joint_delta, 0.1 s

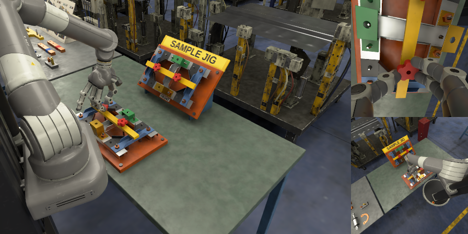R joints -107 49 -61 111 35 78 150, 253 436 122, -21 -2 -98, -88 -43 20, 24, tips 0 -28 175, 30 11 177, 0 19 177, -30 94 177. Torso joints 838. Base. Camera 105 -615 812, 35 72 -60, 90 -43 1

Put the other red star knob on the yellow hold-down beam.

R494503484517535497584485t500522492i500483492m500483493r500500499 B500500500
